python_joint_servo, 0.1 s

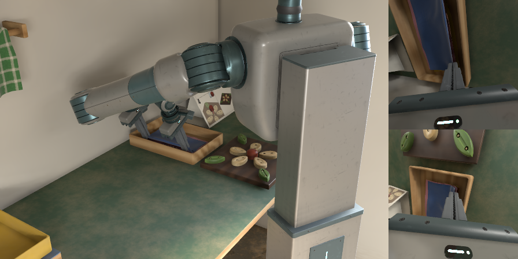R joints 73 -11 -108 76 65 -95 64, 545 98 50, 21 -37 -91, -44 79 -42, 2. L joints 60 38 -76 78 -102 57 -115, 720 197 50, 21 -37 -91, -44 79 -42, 2. Torso joints 810. Base. Camera -948 746 890, 82 -38 -43, -43 -90 -2
right.servo_j([1.278, -0.189, -1.883, 1.331, 1.135, -1.651, 1.116])
right.gripper.move(0.002)
left.servo_j([1.055, 0.655, -1.329, 1.359, -1.773, 0.999, -2.011])
left.gripper.move(0.002)
torso.move(0.810)
base.move(0.000, 0.000, 0.000)

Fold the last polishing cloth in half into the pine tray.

right.servo_j([1.278, -0.189, -1.883, 1.329, 1.136, -1.651, 1.114])
right.gripper.move(0.014)
left.servo_j([1.055, 0.654, -1.329, 1.355, -1.771, 0.999, -2.013])
left.gripper.move(0.014)
